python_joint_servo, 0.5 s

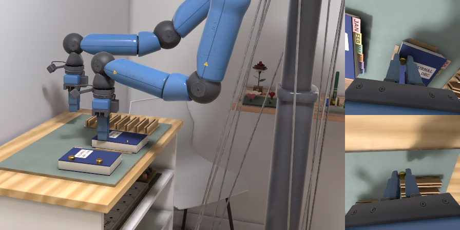R joints -16 38 51 0 -89 -168, 628 -58 936, 0 0 -100, 7 -100 0, 16. L joints -12 5 96 0 -102 -165, 461 134 912, 0 0 -100, 6 -100 0, 16. Torso joints 800. Base. Camera 11 1573 1412, 16 -95 -27, -98 -17 4
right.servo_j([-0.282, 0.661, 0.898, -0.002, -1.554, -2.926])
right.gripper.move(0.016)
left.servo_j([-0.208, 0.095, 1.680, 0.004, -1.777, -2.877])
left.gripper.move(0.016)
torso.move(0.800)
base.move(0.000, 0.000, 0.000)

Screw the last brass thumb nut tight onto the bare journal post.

right.servo_j([-0.283, 0.660, 0.900, -0.002, -1.555, -2.925])
right.gripper.move(0.000)
left.servo_j([-0.205, 0.093, 1.685, 0.005, -1.781, -2.969])
left.gripper.move(0.013)
